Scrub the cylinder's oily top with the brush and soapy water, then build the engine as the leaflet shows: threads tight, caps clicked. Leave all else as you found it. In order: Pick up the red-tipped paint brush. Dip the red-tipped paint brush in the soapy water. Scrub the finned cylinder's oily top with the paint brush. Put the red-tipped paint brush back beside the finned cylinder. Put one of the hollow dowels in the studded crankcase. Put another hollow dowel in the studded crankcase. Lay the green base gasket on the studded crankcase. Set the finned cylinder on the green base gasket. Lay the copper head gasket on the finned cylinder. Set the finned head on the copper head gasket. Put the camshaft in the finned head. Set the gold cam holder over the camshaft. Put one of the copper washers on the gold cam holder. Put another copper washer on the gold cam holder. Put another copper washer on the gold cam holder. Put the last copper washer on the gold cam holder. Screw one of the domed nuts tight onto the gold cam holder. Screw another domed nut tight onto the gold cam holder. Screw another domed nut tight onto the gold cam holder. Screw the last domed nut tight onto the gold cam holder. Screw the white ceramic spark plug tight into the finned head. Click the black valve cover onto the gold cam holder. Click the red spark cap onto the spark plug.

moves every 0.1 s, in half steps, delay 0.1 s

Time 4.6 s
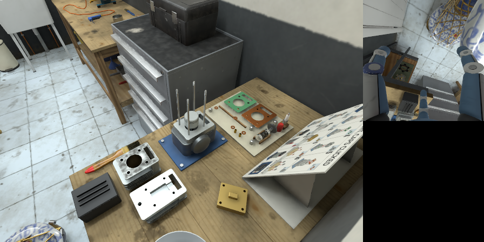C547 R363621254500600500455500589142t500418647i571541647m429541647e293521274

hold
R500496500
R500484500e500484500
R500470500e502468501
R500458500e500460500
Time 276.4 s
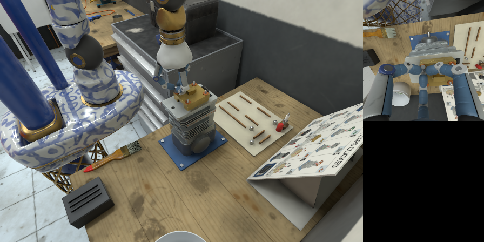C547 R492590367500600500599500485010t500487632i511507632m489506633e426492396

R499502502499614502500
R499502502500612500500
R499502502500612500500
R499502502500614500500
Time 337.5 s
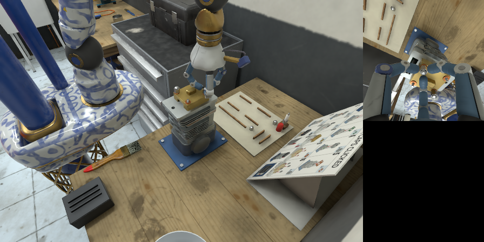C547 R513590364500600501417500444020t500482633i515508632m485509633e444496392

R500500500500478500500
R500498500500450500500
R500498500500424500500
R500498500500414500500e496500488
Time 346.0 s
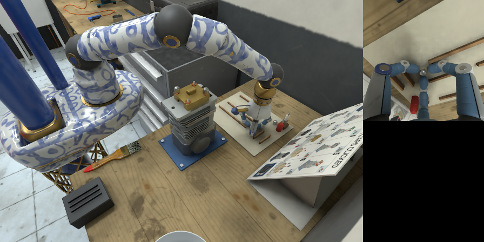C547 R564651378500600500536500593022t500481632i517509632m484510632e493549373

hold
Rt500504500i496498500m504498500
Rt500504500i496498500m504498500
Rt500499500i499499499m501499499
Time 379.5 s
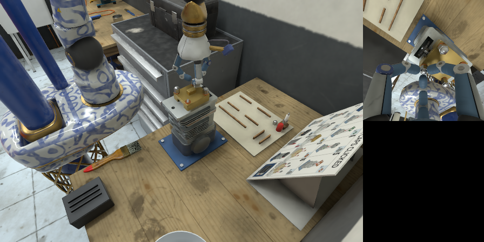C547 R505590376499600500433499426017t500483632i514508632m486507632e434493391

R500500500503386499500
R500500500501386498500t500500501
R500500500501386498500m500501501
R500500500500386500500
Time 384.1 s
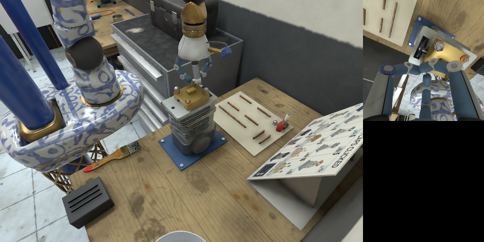C547 R505590376500600500414500449012t500487632i512493629m493513633e434494391

Rt500495500i504506501m495502500
Rt500494500i503510502m494499500
Rt500494500i502510503m494497500
Rt500498500i501509502m496496500
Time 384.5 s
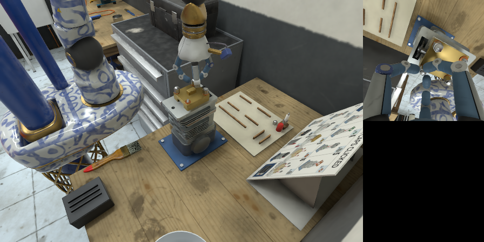C547 R505591376500600500414500449018t500482632i515501630m488513633e434494391

Rt500501500
Ri500504501m499498500
Rm499499500
Ri500502501
Ri500502501
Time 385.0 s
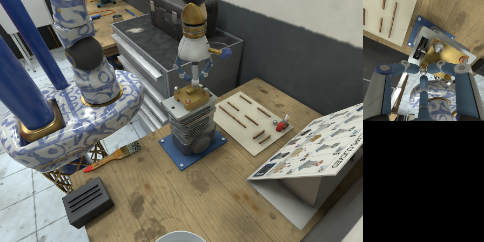C547 R505590376500600500414500448020t500482632i515508632m485509633e434494391

Ri500502501
hold
R498498499t500498500i502503501m498501500
R498482499i502504501
R500466500i503504501
R500458500i501501500
R500460500i500499499
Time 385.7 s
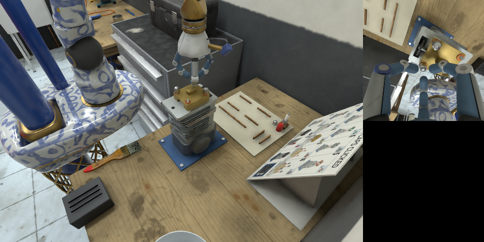C547 R505587376500600500414500449024t500480632i517511633m483510633e432493392

R500476500
hold
Ri500499500
hold
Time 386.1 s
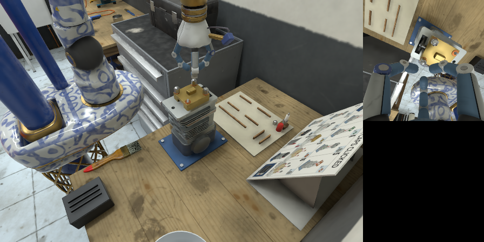C547 R505581376500600500414500449024t500480632i517511632m483510633e431493394

B501500500
B507496499
B517490498
B526484498
B529482497
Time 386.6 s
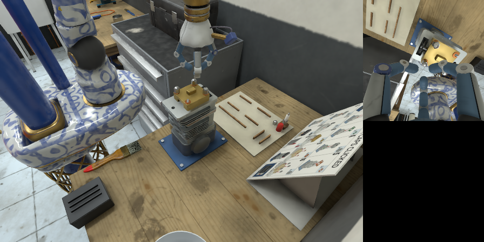C547 R509581376500600500414500449024t500480632i517510632m483510633e435493394

B525485497
B516490498
hold
R498498499500500500500
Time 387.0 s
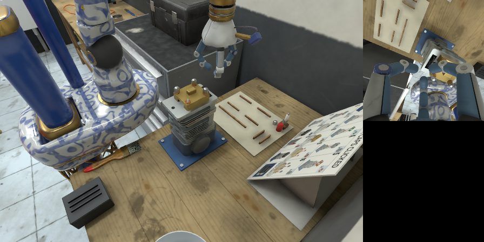C547 R522581376500600500414500449024t500480632i518510632m483510633e447493394

hold
hold
hold
hold
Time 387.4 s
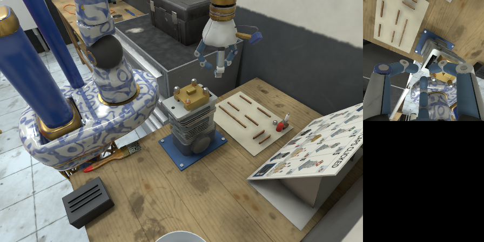C547 R522581376499600500414500449024t500480632i518510632m483510633e447493394

R520516503500484500500
R542534508500464500500
R565552510500446500500
R577562512501436498500
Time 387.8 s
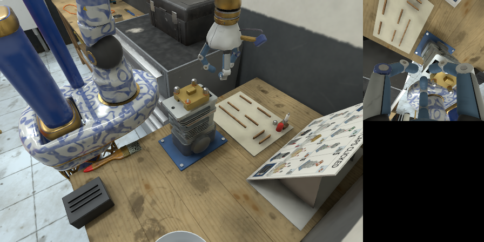C547 R526585376499600500421499439024t500480632i518510632m483510633e452494391

R584568515501430498500
R587570514501426498500
R587572514501426496500e587556456
R587572514501428496500e586564460
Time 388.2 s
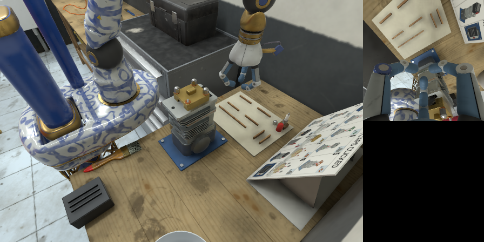C547 R544599379498600500462500407024t500480632i518510632m483510633e471503381

R587572514501428496500e585572468
R588574517499426497500e582580476
R586576516499426497500
R587578514501428496500
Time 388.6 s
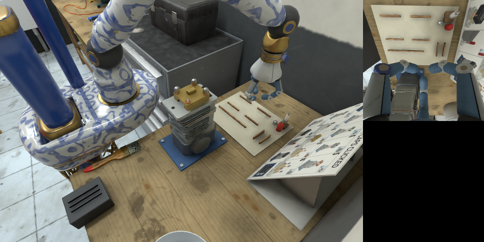C547 R563615382498600500517500401024t500480632i518510632m483510633e491519374

R585578513501430496500
R579574513500434496500
R558564510500450496500
R536548505499468497500
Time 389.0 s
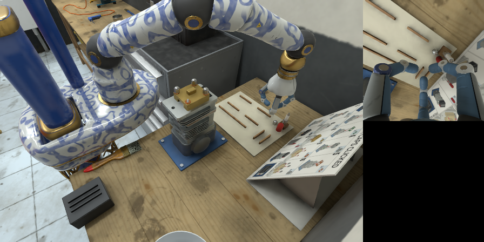C547 R581632385499600500564501423024t500480632i518510632m483510633e507541374

R519524501499484497500
hold
R500500500
hold
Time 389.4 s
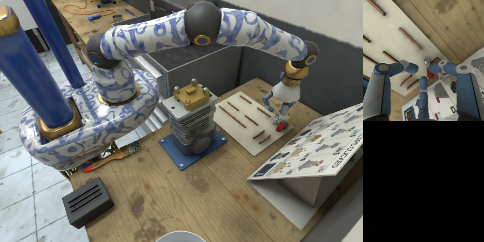C547 R586639386500600500575500434024t500480632i517510632m483510633e511549376

R500502500t500499500i501501500m499500499
R498518499
R498536499500498500500m499500500
R500536500
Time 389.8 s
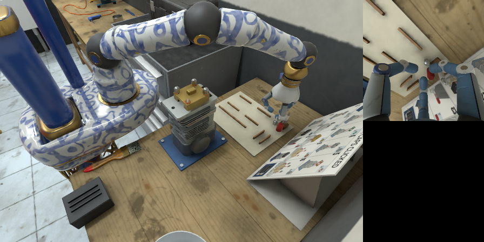C547 R586640386500600500575500433026t500479632i518511632m482510632e511550376

R500528500
R498522499
R500520500
R500522500
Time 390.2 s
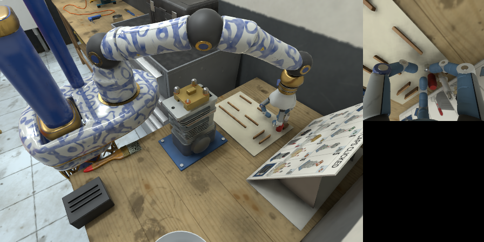C547 R586647386500600500575500434026t500479632i518511632m482510633e512553376

R500520500
R500510500
hold
hold
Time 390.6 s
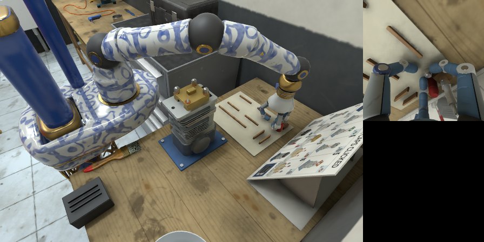C547 R586651386500600500575500434026t500479632i518511632m482510633e513555376

R500500500t500505500i496497500m504497500
hold
Rt500505500i496497500m505497500
Rt500500499i499500499m502500499
Rt500501499i496498498m504498498
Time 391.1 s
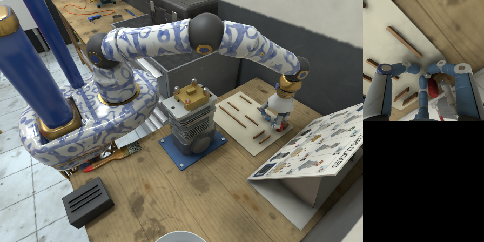C547 R586651386500600500575500434018t500484632i515508633m485508633e513555376

Rt500502498i496498497m504498497
Ri496498498m504498497
hold
Ri496499498
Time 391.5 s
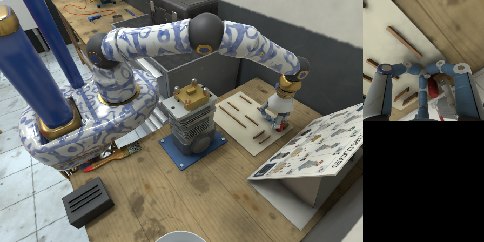C547 R586651386500600500575500434015t500486631i515507632m486507632e513555376

hold
hold
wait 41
R493498502e495496490
R487496506500502500500
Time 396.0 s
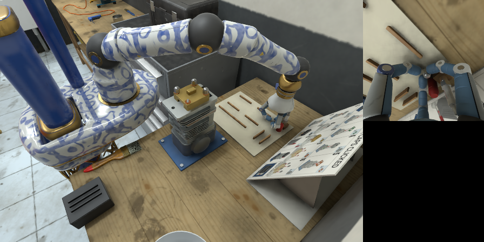C547 R586651386500600500575500434014t500486630i515507632m486506632e513555376

R486496508500512500500
R486498510500522500500
R488500508500530500500
R491498507500534500500
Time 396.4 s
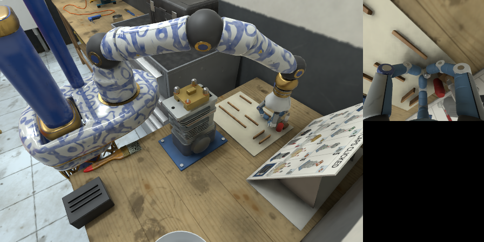C547 R583651387500600500569500428014t500486630i515507632m486506632e511552375

R492500505500532500500
R494502504500528500500
R497502503500518500500
hold
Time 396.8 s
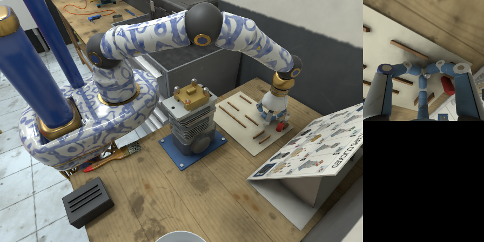C547 R582651389500600500550500413014t500486630i515507632m486506632e511550377

hold
hold
Rm504500498
Rt500497501i499501499m501501499
Rt500494502i502503500m497503500
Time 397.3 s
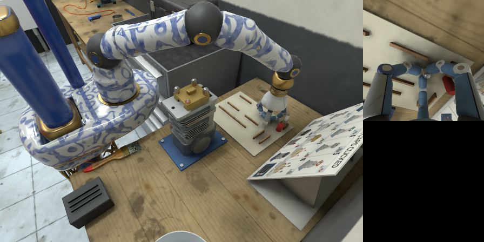C547 R582651389500600500548500412014t500486630i515507632m486506632e511550377

Rt500494502i503503501m496504501
Ri503503501
hold
hold
hold
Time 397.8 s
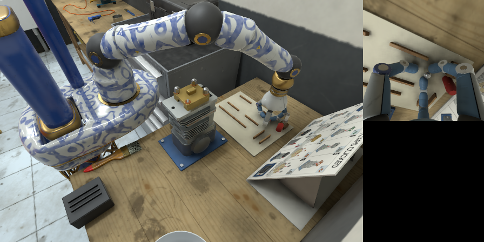C547 R582651389500600500548500412025t500480632i518510632m482510633e511550377

hold
R501500496500486500500
R500500494500474500500
R500498496500470500500
R501498496500470500500
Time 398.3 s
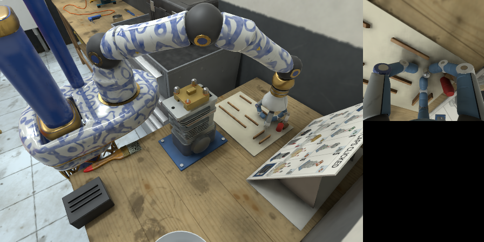C547 R582651388500600500558500419025t500480632i518510632m482510633e511550376

R501500496500470500500
R501500496500468500500
R503500497500468500500
R503500499502472501500
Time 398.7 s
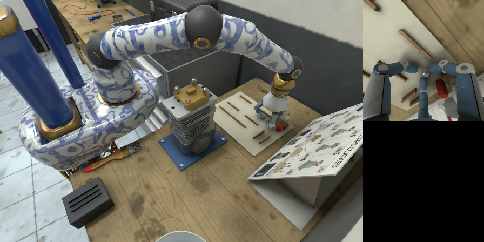C547 R582651387500600500576500435025t500480632i518510632m482510633e511551375

R500500500502484501500e498508489
R500500500500494500500
hold
hold
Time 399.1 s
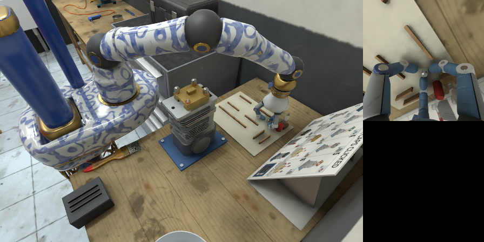C547 R582651387500600500583500444025t500480632i518510632m482510633e511552373

Rt500503500i498499500m502498500
Rt500505500i496497500m504497500
Rt500505500m504497500
Rt500504500i496497500m505498500
Rt500504500i496498500m505498500
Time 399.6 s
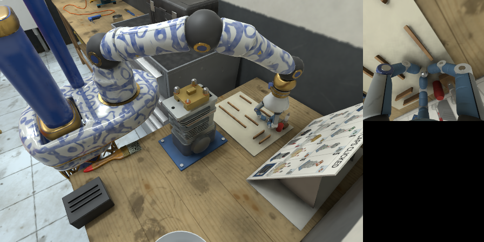C547 R582651387500600500583500444018t500484632i515508633m485508633e511552373

Rt500504500i496498500m505498500
Rt500499500i499500500m501499500
Rt500501498i496498497m504498497
Rt500504496i493496494m507496494
